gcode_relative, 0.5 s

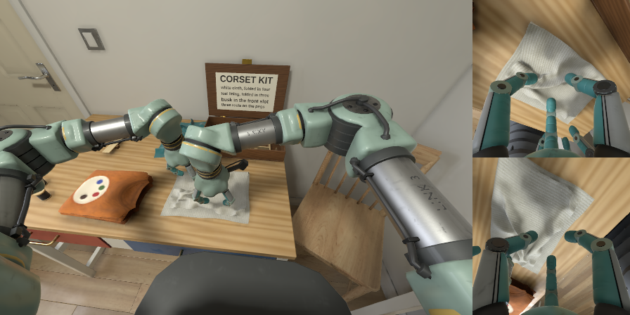R 419 106 98, 19 0 -98, -98 0 -19, 50, tips 0 -33 146, 28 17 146, -28 17 147. L 507 215 99, 19 -7 -98, 92 -33 21, 51, tips 0 34 147, 29 -17 147, -29 -16 147. Base. Camera 109 12 553, 73 8 -68, 11 -99 0

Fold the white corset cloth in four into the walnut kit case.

T1 G91 G1 X-0.9 Y28.6 Z6.2 A0.0 B5.4 C0.0 S50.0
T2 G91 G1 X38.4 Y-23.4 Z6.1 A3.0 B4.9 C-18.8 S50.5
